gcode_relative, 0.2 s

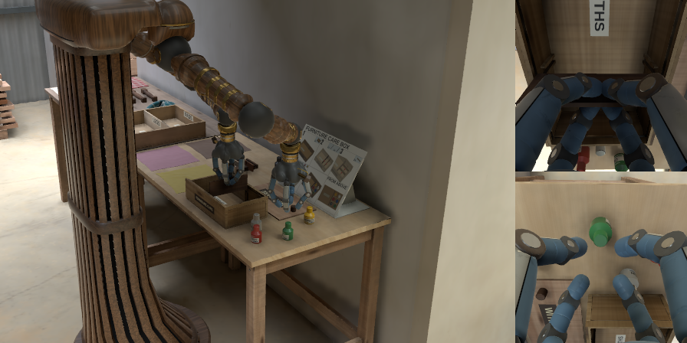R 449 -437 998, 0 0 -100, -71 71 0, 50, tips 0 -35 179, 35 0 179, 0 35 179, -35 0 179. L 383 -105 987, 2 0 -100, 70 71 1, 6, tips 0 13 177, 12 1 177, -1 -13 178, -13 -1 178. Base. Camera -843 -2199 2045, 50 77 -39, 84 -54 1

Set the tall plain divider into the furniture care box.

T1 G91 G1 X0.0 Y0.0 Z0.0 A0.0 B0.0 C0.0 S50.6
T2 G91 G1 X-0.4 Y0.2 Z-4.9 A0.0 B0.0 C0.0 S0.0
